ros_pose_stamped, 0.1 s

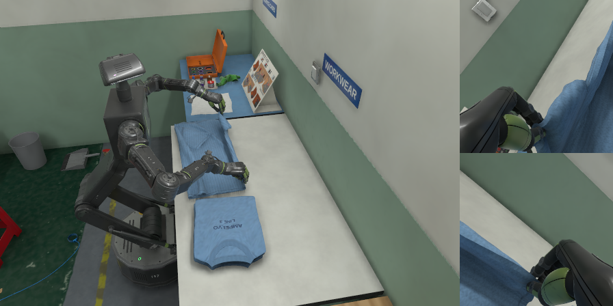R 525 -255 62, 40 2 -92, 91 7 40, 0, tips 15 37 125, 21 50 126, 2 48 126, -12 47 122, -28 49 110. L 489 264 133, 37 3 -93, -82 48 -31, 0, tips 16 -40 125, 22 -53 126, 7 -51 126, -12 -47 121, -27 -49 109. Base. Camera 289 -1471 1173, 11 78 -61, 99 -16 -2
right_pose: {position: {x: 0.5245, y: -0.2545, z: 0.0617}, orientation: {x: 0.667, y: 0.716, z: 0.147, w: 0.143}}
right_gripper: {position: 0.0000}
right_thumb: {thumb_x: 0.0152, thumb_y: 0.0371, thumb_z: 0.1245}
right_index: {index_x: 0.0212, index_y: 0.0502, index_z: 0.1256}
right_middle: {middle_x: 0.0020, middle_y: 0.0479, middle_z: 0.1255}
right_ring: {ring_x: -0.0120, ring_y: 0.0465, ring_z: 0.1217}
right_little: {little_x: -0.0277, little_y: 0.0489, little_z: 0.1096}
left_pose: {position: {x: 0.4893, y: 0.2635, z: 0.1334}, orientation: {x: -0.502, y: 0.844, z: -0.083, w: 0.170}}
left_gripper: {position: 0.0000}
left_thumb: {thumb_x: 0.0156, thumb_y: -0.0396, thumb_z: 0.1246}
left_index: {index_x: 0.0215, index_y: -0.0529, index_z: 0.1264}
left_middle: {middle_x: 0.0065, middle_y: -0.0509, middle_z: 0.1259}
left_ring: {ring_x: -0.0123, ring_y: -0.0467, ring_z: 0.1214}
left_little: {little_x: -0.0271, little_y: -0.0491, little_z: 0.1092}
base: {forward: 0.0000, left: 0.0000, turn_left: 0.000}

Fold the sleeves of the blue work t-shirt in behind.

right_pose: {position: {x: 0.5149, y: -0.2546, z: 0.0614}, orientation: {x: 0.663, y: 0.711, z: 0.170, w: 0.162}}
right_thumb: {thumb_x: 0.0200, thumb_y: 0.0754, thumb_z: 0.1041}
right_index: {index_x: 0.0184, index_y: 0.0277, index_z: 0.1141}
right_middle: {middle_x: 0.0055, middle_y: 0.0375, middle_z: 0.1196}
right_ring: {ring_x: -0.0125, ring_y: 0.0472, ring_z: 0.1218}
right_little: {little_x: -0.0276, little_y: 0.0488, little_z: 0.1096}
left_pose: {position: {x: 0.4594, y: 0.2617, z: 0.1296}, orientation: {x: -0.498, y: 0.841, z: -0.093, w: 0.189}}
left_thumb: {thumb_x: 0.0199, thumb_y: -0.0778, thumb_z: 0.1032}
left_index: {index_x: 0.0187, index_y: -0.0279, index_z: 0.1144}
left_middle: {middle_x: 0.0051, middle_y: -0.0389, middle_z: 0.1196}
left_little: {little_x: -0.0271, little_y: -0.0493, little_z: 0.1092}
